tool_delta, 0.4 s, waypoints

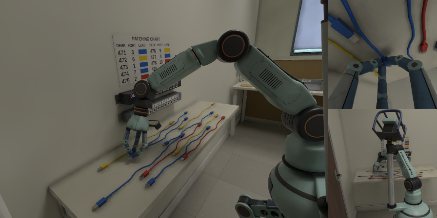R -146 376 575, -25 91 -33, -3 -34 -94, 9, tips 0 -9 145, 17 11 145, -7 4 146. Base. Camera 413, -2 33 94, 100 6 0

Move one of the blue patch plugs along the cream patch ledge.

R445588548499500502491t500505497i489493495m506502498 B500500500
